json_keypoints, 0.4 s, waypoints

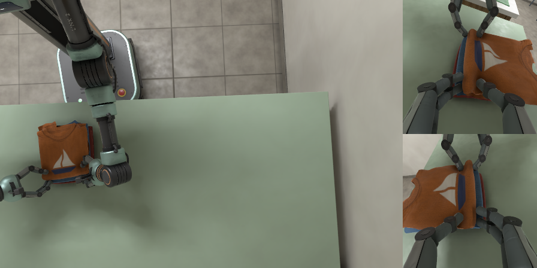R 546 -78 68, -12 67 -73, 98 -1 -17, 22, tips 0 -20 145, 12 19 147, -12 19 146. L 548 65 69, -13 -67 -73, -99 0 17, 22, tips 0 20 145, 12 -19 147, -12 -19 147. Base. Camera 567 480 1215, -6 2 -100, 19 98 1
{"right": {"points": [561.4, -157.8, 156.2, 525.6, -77.6, 71.7, 567.3, -77.9, 64.4], "thumb": [0.0, -20.5, 145.5], "index": [11.5, 19.0, 146.7], "middle": [-11.5, 18.9, 146.4]}, "left": {"points": [563.5, 144.6, 157.0, 526.9, 64.9, 72.4, 568.7, 64.7, 65.2], "thumb": [0.0, 20.2, 145.4], "index": [11.5, -19.3, 146.7], "middle": [-11.5, -19.3, 146.6]}, "base": [0.0, 0.0, 0.000]}

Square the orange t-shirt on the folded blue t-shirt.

{"right": {"points": [565.9, -157.7, 157.2, 525.3, -77.3, 73.5, 577.4, -77.8, 64.5], "thumb": [0.0, -25.9, 145.4], "index": [11.5, 25.1, 146.7], "middle": [-11.5, 24.7, 146.4]}, "left": {"points": [567.8, 144.3, 157.7, 526.2, 64.6, 74.0, 578.1, 64.3, 65.0], "thumb": [0.0, 26.0, 145.3], "index": [11.5, -24.8, 146.6], "middle": [-11.5, -24.8, 146.6]}, "base": [0.1, 0.1, 0.000]}
